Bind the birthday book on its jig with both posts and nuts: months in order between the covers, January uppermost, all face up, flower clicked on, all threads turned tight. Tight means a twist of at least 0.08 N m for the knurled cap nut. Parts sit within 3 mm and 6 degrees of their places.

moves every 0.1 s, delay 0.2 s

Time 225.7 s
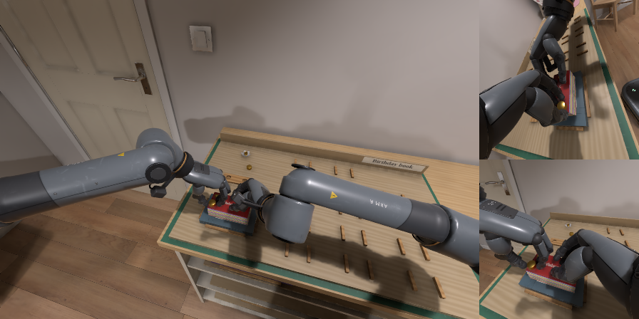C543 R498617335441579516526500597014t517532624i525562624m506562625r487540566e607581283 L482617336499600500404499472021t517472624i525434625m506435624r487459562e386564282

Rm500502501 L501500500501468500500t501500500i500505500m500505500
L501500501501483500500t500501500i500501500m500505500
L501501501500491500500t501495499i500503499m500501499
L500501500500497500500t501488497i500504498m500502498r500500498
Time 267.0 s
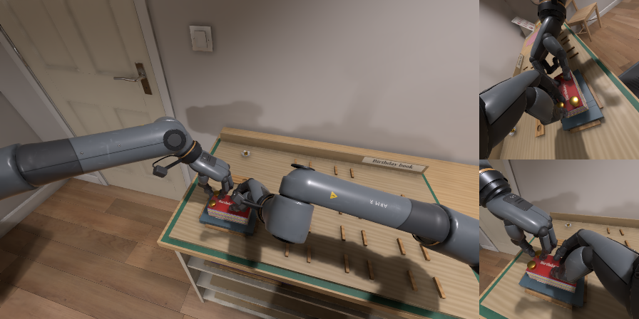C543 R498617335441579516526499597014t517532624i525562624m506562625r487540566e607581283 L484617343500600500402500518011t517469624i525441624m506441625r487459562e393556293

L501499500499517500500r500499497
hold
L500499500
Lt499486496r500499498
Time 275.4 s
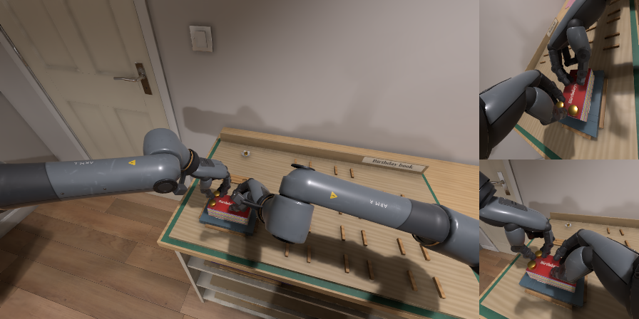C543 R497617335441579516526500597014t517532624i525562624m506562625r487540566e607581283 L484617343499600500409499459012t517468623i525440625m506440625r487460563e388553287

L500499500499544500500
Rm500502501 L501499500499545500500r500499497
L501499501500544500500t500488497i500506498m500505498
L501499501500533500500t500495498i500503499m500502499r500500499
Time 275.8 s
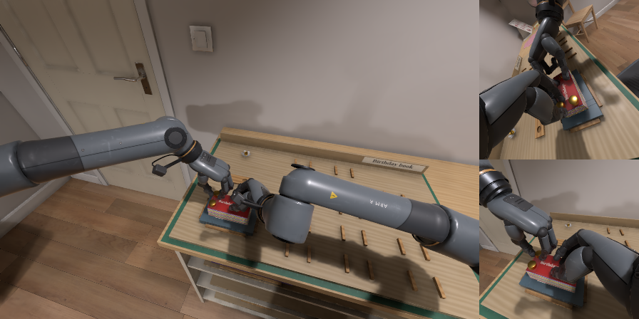C543 R498617335441579516526500597014t517532624i525562624m506562625r487540566e607581282 L484617343500600500402500522011t517468623i525441624m506440624r487460559e394555293

L500499500500517500500t500501500i500499500m500499500r500501502
Rm500503501 L500499500500508500500r500501502
L500499500500505501500t500501500i500498500m500498500
L500500500500491501500t500501500i500498500m500498500
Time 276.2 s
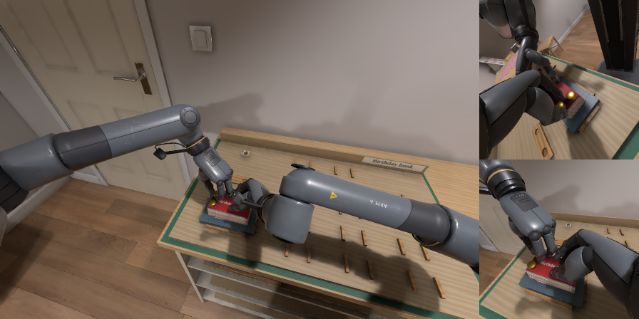C543 R497617335441579516526500597014t517532624i525562624m506562624r487540566e607581282 L484617343500600500418500557013t517470623i525440624m506440624r487459558e402559301

L500501500500472501500t500502500i500497500m500497500
L499500500500460500500t500502500e475489479
L499500500500457500500
L500501500500457500500t500500499i500498500m500498500r500500502
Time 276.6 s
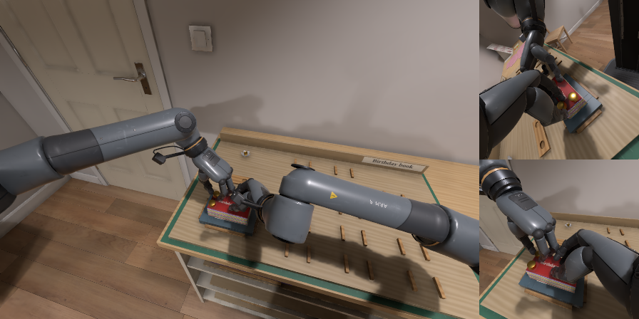C543 R497617335441579516526500597014t517532624i525562624m506562624r487540566e607581282 L484617344499600500407499536018t517472624i525437624m506437624r487460560e399558298

L500501500500457500500t500498500i500501500m500501500r500500507
L500501500500458500500t500494500i500504500m500505500
Re499501500 L501500499501459500500t499496500m500505500e489511485
L501500499501468500500t499495500i500505500m500505500
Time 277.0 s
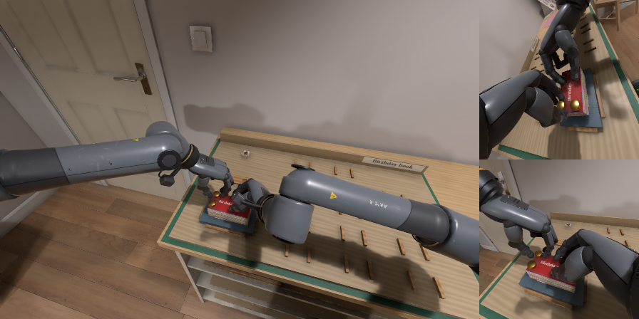C543 R497617335441579516526500597014t517532624i525562624m506563624r487540566e607581282 L484617344499600499404499473019t517472623i525436625m506436624r487460564e390553289

L501500501501481499500t500499500i500501500m500501500
Rm500501502 L501500501501490500500t502494498i500502499m500502498r500500499
L500500500500493500500t503488497i500504499m500504498r500500497
L500500500500506500500t503486496i500506498m500506497
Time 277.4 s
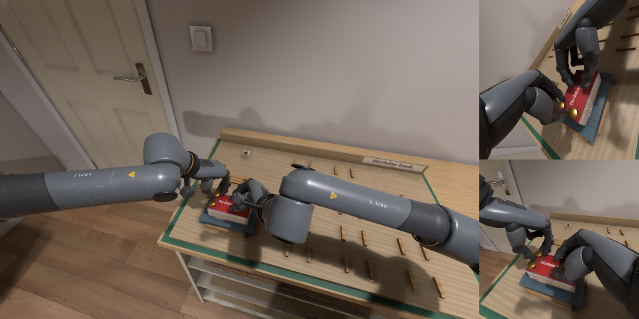C543 R498617335441579516526500597014t517532624i525562624m506563624r487540566e607581282 L484617344500600500422500438014t516470624i525439625m506440625r487460567e387557285

L500500500500526500500r500500497
L500500501500538500500i499507498m500506498r500500497
L500500501500541500500t501487496r500500497
L500500501500542500500r500500497
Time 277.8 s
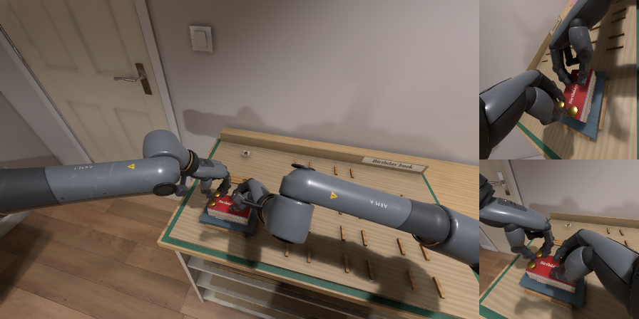C543 R498617335441579516526499597014t517532624i525562624m506562625r487540566e607581283 L484617343500600500414500449012t517468623i525439625m506441624r487460564e387556286

Rm500503501 L500500500499543500500r500500497
L500499500499544500500
L500499501500544500500r500499497
L500499500500536500500
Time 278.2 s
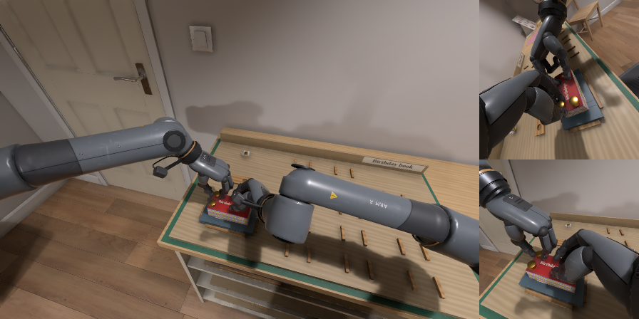C543 R498617335441579516526499597013t517532624i525562624m506561625r487540566e607581283 L484617344500600500400499509011t518468623i525439625m506441624r487460560e393556293

L500499500499519500500
hold
Rm500504501 Lt500488496r500498499
L500500500
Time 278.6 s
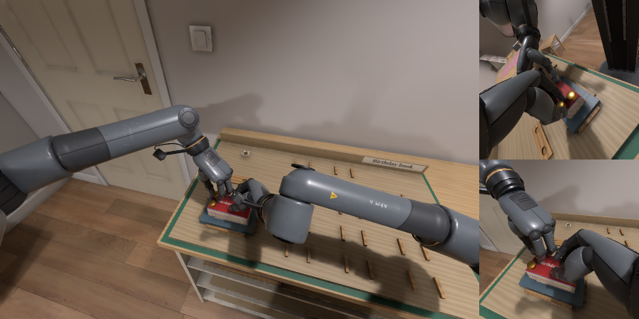C543 R497617335441579516526500597014t517532624i525562624m506562624r487540566e607581282 L484617343500600500416501555011t518468623i525439625m506441624r487459557e401560300

hold
hold
hold
Rm500502502 L500499500500502500500t500494499i500504499m500503499
L500499500500505500500t501500500i500501500m500501500
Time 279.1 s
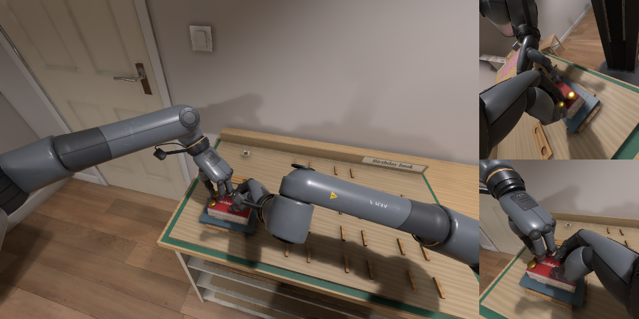C543 R497617335441579516526500597014t517532624i525562624m506563624r487540566e607581282 L484617344500600500416500555011t518468623i525439625m506441624r486457556e402560300

L500500500500506500500t500501500i500499500m500499500
L500500500500502500500t500501500i500498500m500498500
L500500500500485500500t499501500i500497500m500497500e490494493
L500500500500467501500t500502500i500497500m500497500
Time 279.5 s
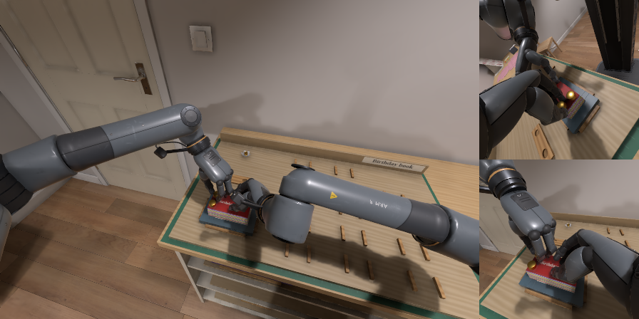C543 R498617335441579516526500597014t517532624i525562624m506563625r487540566e607581282 L484617343500600500419500559013t518469624i525439625m506440625r486457556e403560301

L500500500500459501500t500502499m500497500
L500501499501457500500
Rm500502501 L500501500501457500500i500498500m500498500r500501502
L500501500500457500500t499498501i500505500m500503500r500503511
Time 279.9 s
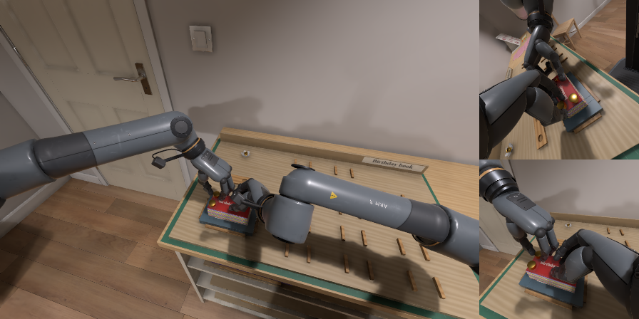C543 R498617335441579516526500597014t517532624i525562624m506562625r487540566e607581282 L484617344499600500403499524019t518472624i525435625m506437625r486457556e396557295

L501501500500458500500t499496501i499507500m500505500
L501501499501461500500r500501508
L501500500501472499500i499507499m500506500
L501500500500484499500i500503499m500501499
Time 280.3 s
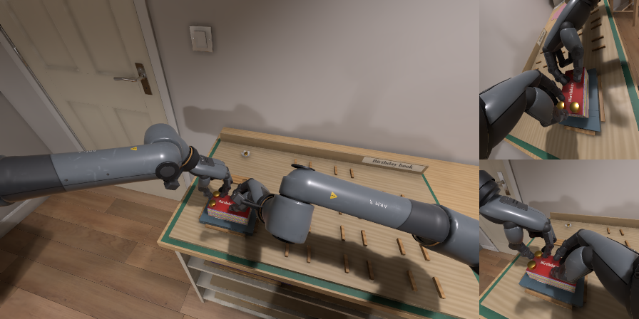C543 R498617335441579516526500597014t517532624i525562624m506563625r487540566e607581283 L484617344499600500405499468019t517472623i525436625m506437625r487460562e388554287

L500501501500491500500t501492498i500504498m500503498r500500499
Lt502487496i500505498m500504497r500500497
Rm500502501 L500500500500512500500t502484495i499507498m500506497
L500501500500530500500r500500497
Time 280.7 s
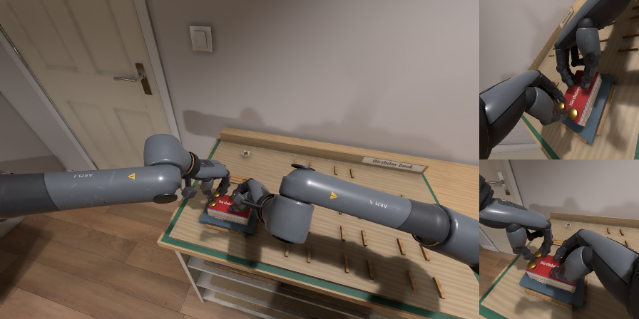C543 R498617335441579516526500597014t517532624i525562624m506562625r487540566e607581282 L485617343500600500422500437014t516472624i524442625m506441625r487460567e387556285

L499500501500539500500r500500497
L499500501500541500500i499508497r500500497
L500500501500542500500r500500497
L500500500499544500500
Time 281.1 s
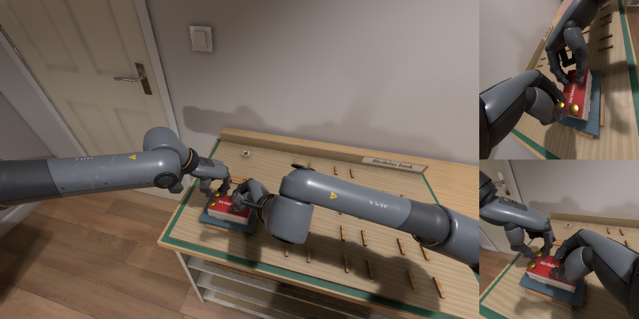C543 R497617335441579516526499597014t517532624i525562624m506562625r487540566e607581283 L484617344500600500409500460011t517469623i525441625m506441624r487460564e388553288

L500500500499544500500r500500497e524510524
L500500501500544500500t501488497i499507498m500506498
Rm500502501 L500499501500533500500t500495499i500503499m500503499r500500499
L500499500500518500500t500501500i500499500m500499500r500500502
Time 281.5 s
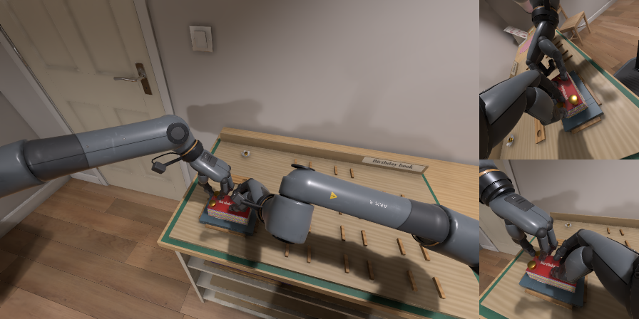C543 R498617335441579516526500597014t517532624i525562624m506562624r487540566e607581282 L484617343500600500404500529011t517469623i525441625m506441624r487460560e396556296

L500500500500509501500
L500500501500505501500t500501500i500498500m500498500
L500500501500491501500t500501500i500498500m500497500
L500500500500472501500t500503500i500496500m500496500e479492484
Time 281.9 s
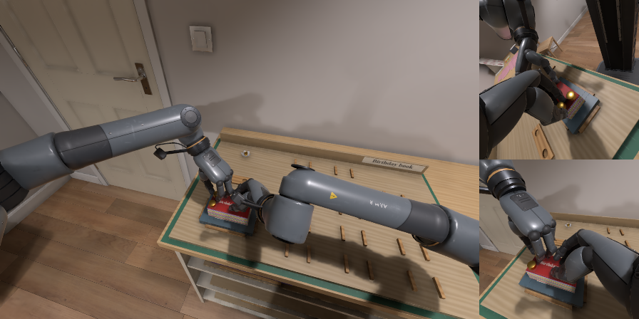C543 R497617335441579516526500597014t517532624i525562624m506562624r487540566e607581282 L484617343500600500420500559014t517471624i525440625m506440624r487460560e403558301

L500500500500460500500
L500500500500457500500i500498500
L500501500500457500500t500499500i500498500m500499500r500500501
L500501500500457500500t500497500i500503500m500501500r500500506
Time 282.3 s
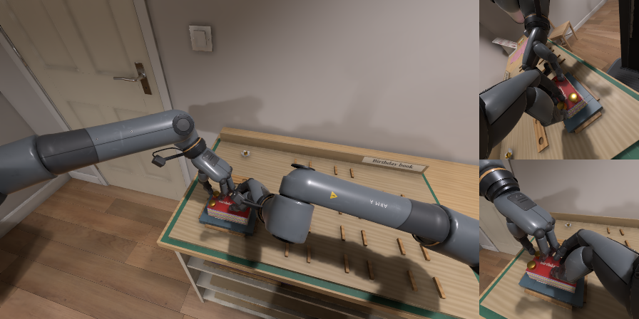C543 R497617335441579516526500597014t517532624i525562624m506562624r487540566e607581282 L484617343499600500407499537019t517473624i525437625m506437624r487460561e396556296

L500501500501458500500t500493500i499507500m500505500
Re500501499 L500501499501459500500e489507486
L501500499501468499500t500497500i499507499m500505500
L501500501500481499500t500500499i500501499m500505500
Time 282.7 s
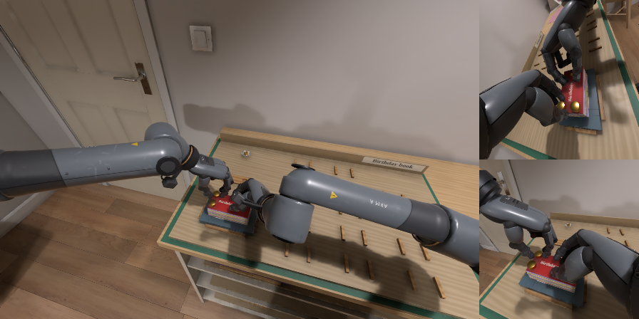C543 R497617335441579516526500597014t517532624i525562624m506562624r487540566e607581282 L484617344499600499404499473019t517472624i525437625m506436624r487460564e389551288

L500501501500490500500t501494498i500505498m500502499
L500501500500493501500t501487497i500506498m500502498r500500498
L500500500500506500500t502482495i499508497m500504497r500500497
Rm500502502 L499500500500525500500i499508498
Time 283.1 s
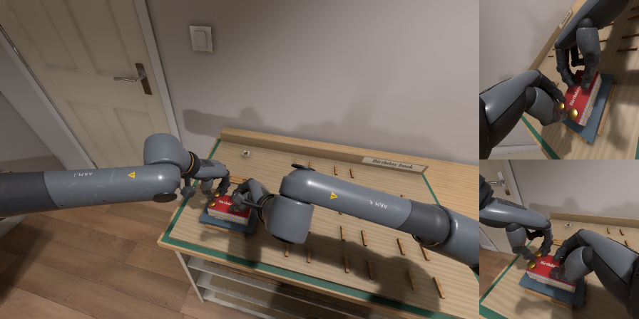C543 R498617335441579516526500597014t517532624i525562624m506562624r487540566e607581282 L484617343500600500422500437014t516471624i525441625m506441625r487459567e387556285

L499500501500537500500t502485496m500506498r500500497
L500500502500541500500t502486496r500500497
L500500501500542500500i499509497m500506497
Rm500502501 L500500500500543500500r500500497
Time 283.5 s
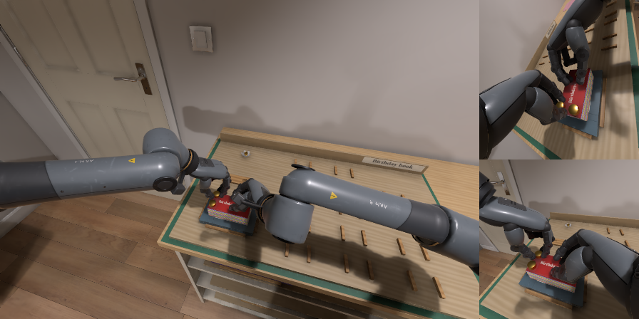C543 R498617335441579516526499597014t517532624i525562624m506562625r487540566e607581282 L484617344500600500408500462011t516468624i525441625m506440624r487459564e388552287

L500500500500544500500
L500500501499545500500
L500500501499536500500m500505498r500499497
L501500501500519500500
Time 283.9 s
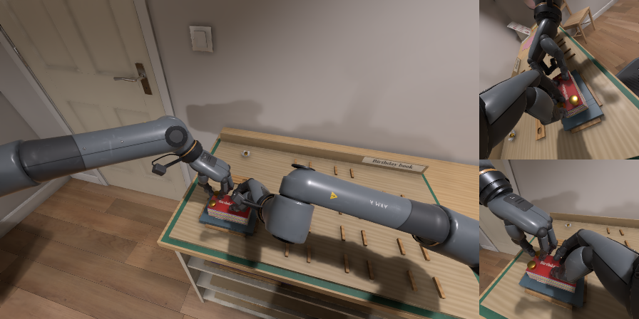C543 R498617335441579516526499597014t517532624i525562624m506562625r487540566e607581282 L484617344500600501401500516011t517469624i525442625m506441624r487459560e395556295

hold
Rm500503501 L500500500
Lr500499499
L500500501500501500500t500492498i500505499m500503499
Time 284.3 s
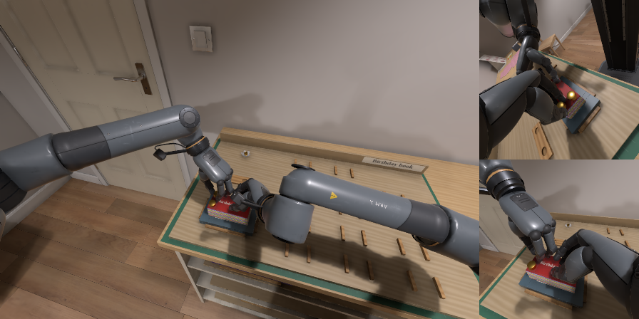C543 R498617335441579516526499597014t517532624i525562624m506562625r487540566e607581282 L484617344500600500417500555011t517469624i525441625m506441624r487458557e402559301

L500500501500503500500t500499500i500501500m500501500r500500501
L500500500500505500500t500501500i500499500m500499500r500501501
L500500500500506501500t500501500i500498500m500498500
L500500501500497501500t500502500i500498500m500497500
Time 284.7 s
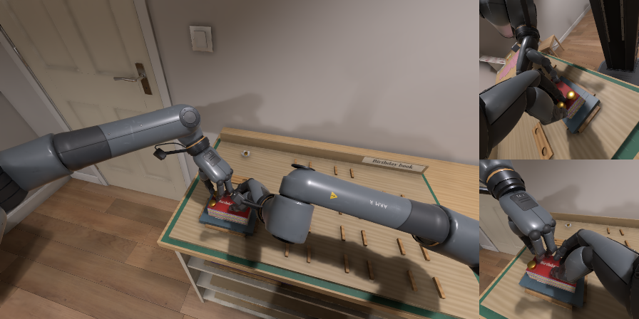C543 R498617335441579516526499597014t517532624i525562624m506562624r487540566e607581282 L484617344500600500418500557012t517470624i525441626m506440625r486458557e402559301

L500501500500480500500t500502500i500497500m500497500e485492489
L500501500500466500500t500504499i500496499m500497499
L500500500500462500500
L500501499500461500500t500493499i499507499m500505500r500501509
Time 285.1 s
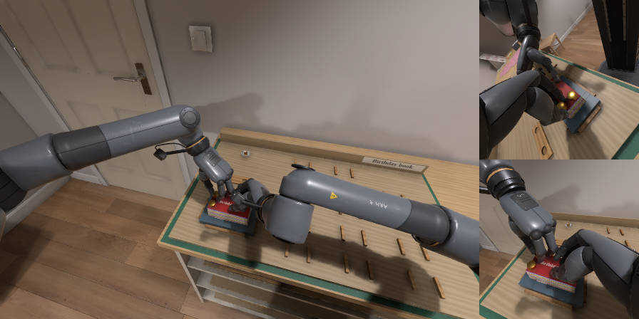C543 R497617335441579516526500597014t517532624i525562624m506562624r487540566e607581282 L484617343500600500416500554017t517472624i525439626m506438625r487459558e400558299

L500501500500461500500t500494500i499506500m500504501
L500501500500468500500
L500500500500480500500t500501500i500500499m500505500
L501501500500489500500m500506500
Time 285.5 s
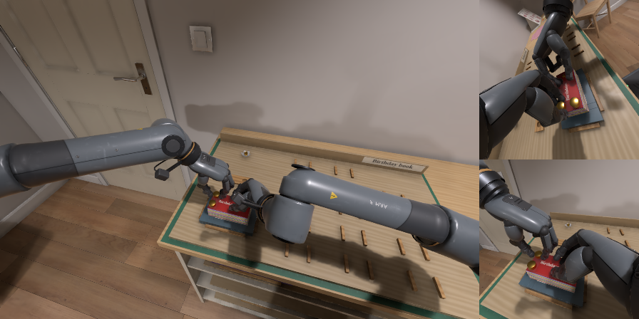C543 R497617335441579516526500597014t517532624i525562624m506562624r487540566e607581282 L484617344499600500400499493015t517471623i525440625m506439625r487460564e391553291

L501501500500493500500t501496499i500504499m500501499
L499501500500502500500t502487497i499507499m500502498r500500498
L498501500500520500500t502481495i499510498m500504497r500500497
L499500501500534500500t502484496i499508498
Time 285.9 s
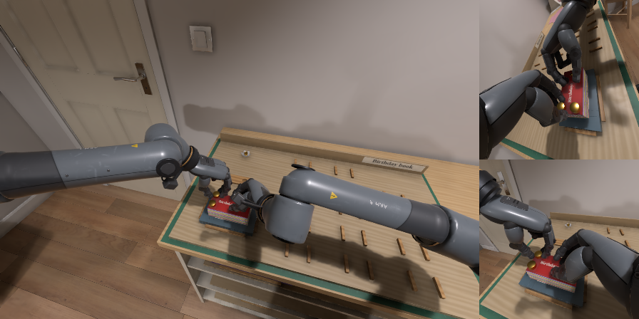C543 R497617335441579516526500597014t517532624i525562624m506562624r487540566e607581282 L485617343500600500404500472015t516473624i525441624m506442625r487460566e389552288

L501501501500539500500t502484495i499511496m500507497r500500497
L501501500500540500500r500500497e522509522
L500500500500540500500t502482494i499512495m500507496
L500500500500533500500t502481493i499512495m500507496r500500497
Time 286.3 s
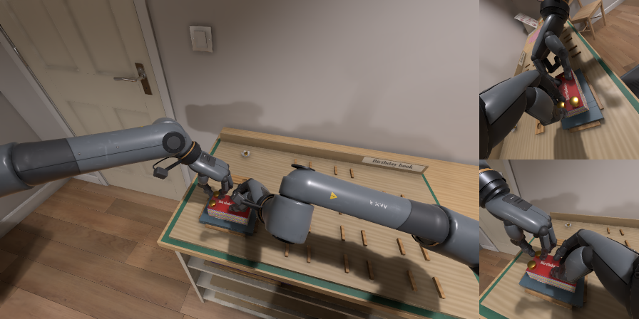C543 R497617335441579516526500597014t517532624i525562624m506562624r487540566e607581282 L484617344500600500401500513011t517469623i525441625m506442624r487460563e394555294

L500500501500517500500t502481494
Lt501483495i499511496m500506498r500499497
Rm500502502 L500500500500500500500t501487497i499510497m500504499
Lr500499498
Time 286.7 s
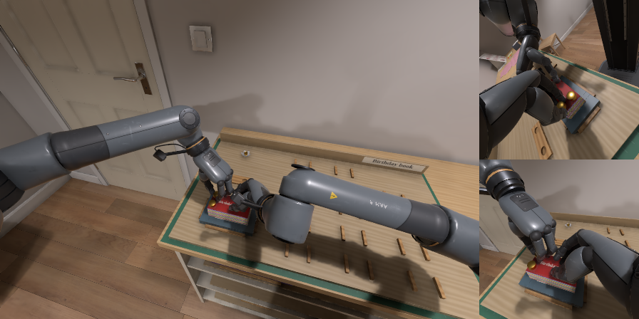C543 R497617335441579516526500597014t517532624i525562624m506562624r487540566e607581282 L484617343500600500416500555011t517469623i525441625m506442624r487459560e401558300

Li499509497r500499498
L500500500500501500500t501492498i500505498m500502499r500500499
L500500501500503500500t500499500i500501500m500501500r500500501
L500500501500505500500t500501500i500499500m500499500
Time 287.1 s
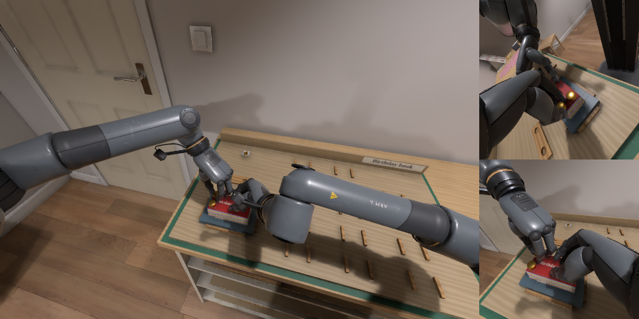C543 R498617335441579516526500597014t517532624i525562624m506562625r487540566e607581282 L484617343500600500416500555011t516470624i525442625m506442624r487458557e402558301

Rm500503501 L500500500500506500500t500501500i500498500m500498500
L500500500500497500500t500502499i500498499m500497499
L500500500500477500500i500497500m500497500e484492488
L500500500500462500500t500503499i500497500m500496500
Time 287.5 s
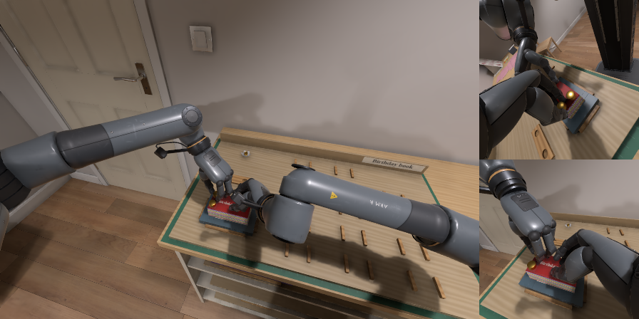C543 R498617335441579516526499597014t517532624i525562624m506562625r487540566e607581282 L484617343500600500420500560015t516472624i525440625m506441625r487458558e403558302

L500500500500458500500
L500501500500457500500t500500501i500497500m500497500r500501501
L500501500500458501500t500498501i500497500m500498500r500501503
L500501500500459500500t501495501i499506500m500505500r500501508
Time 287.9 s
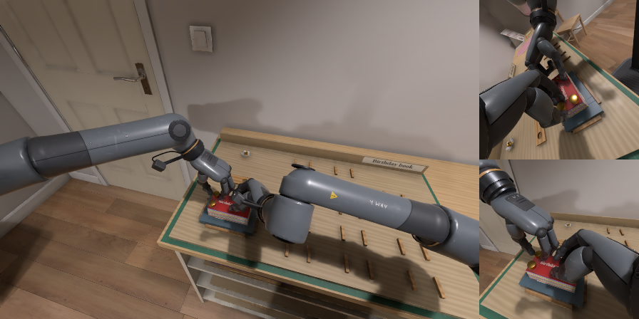C543 R498617335441579516526500597014t517532624i525562624m506562625r487540566e607581282 L484617344500600500403500526020t516474623i525437625m506437624r487458558e395555295

Re499501500 L501501500501459500500t501494500i500505500m500505500e488505484
Rm500502501 L501500500501463500500t500493500i499506500m500505500
L501500500501476499500t500499500m500505500
L501501501501488499500t501495499i500503499m500502499
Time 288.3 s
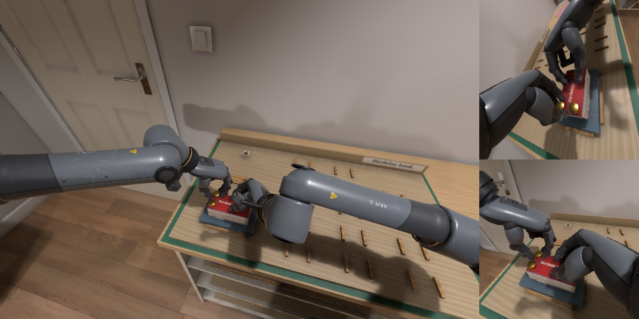C543 R497617335441579516526500597014t517532624i525562624m506563625r487540566e607581282 L484617344499600499410499457015t517471624i525440625m506439625r487460565e388552287

L500501501500492500500t502490497i500505498m500504498r500500498
L500501500500499500500t503484495i499507497m500505497r500500497
L500501500500517500500
L499501501500534501500t502485496i499507498m500507497r500500497
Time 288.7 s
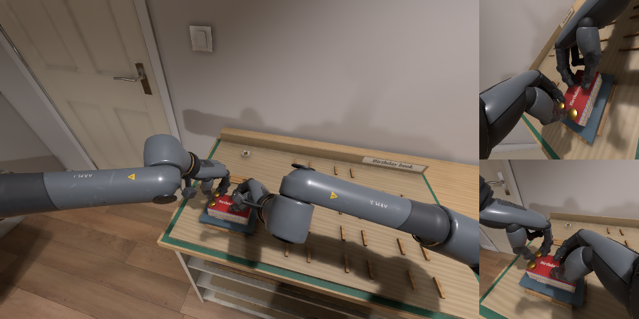C543 R498617335441579516526500597014t517532624i525562624m506562625r487540566e607581282 L484617344500600500424500435013t516470624i525441625m506440625r487459566e387555285

L499501501500540500500t501487496r500500497
L499501501499541500500i499509497
Rm500502501 L500500500500543500500r500500497
L500500500500544499500
